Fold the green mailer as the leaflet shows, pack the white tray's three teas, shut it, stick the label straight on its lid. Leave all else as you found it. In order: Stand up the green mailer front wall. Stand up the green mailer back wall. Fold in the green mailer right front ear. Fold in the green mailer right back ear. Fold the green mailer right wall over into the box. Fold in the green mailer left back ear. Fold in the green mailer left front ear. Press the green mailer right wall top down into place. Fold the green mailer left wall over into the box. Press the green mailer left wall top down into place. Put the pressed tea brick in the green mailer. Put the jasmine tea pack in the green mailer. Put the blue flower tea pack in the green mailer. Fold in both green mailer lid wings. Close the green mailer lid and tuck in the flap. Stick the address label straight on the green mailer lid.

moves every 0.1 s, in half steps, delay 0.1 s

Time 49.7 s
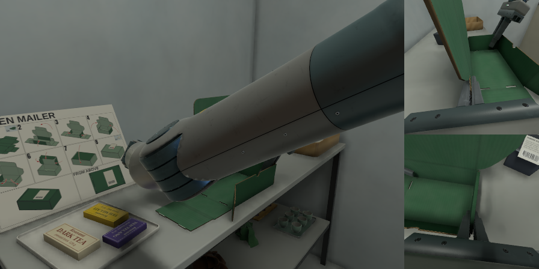C514 R555593483466589529567501574010e645495497 L499592463558554561574496433003e494532347

hold
L497498499
R501500497
L486494480500500500500
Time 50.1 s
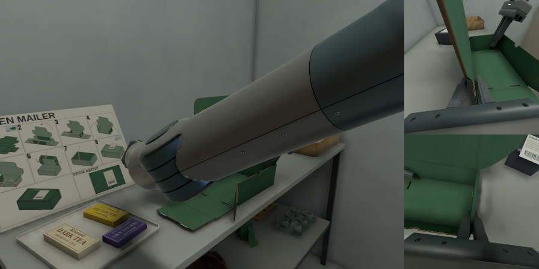C514 R555593482466590528567502575009e646495498 L498592463557554562575496434030e494532346

L461488453497502499500
L436482427
L424480411497502499500
L418480404e463484445
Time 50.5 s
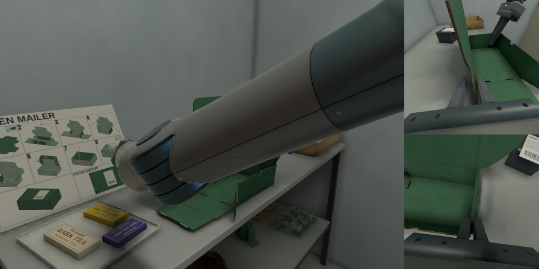C514 R555593482466590528567502575009e646495498 L492591456557555561575495434030e491531343

L417480405e465480448
L427484425494496501500e470476462
L445490458483488502500
L464498491473482505470
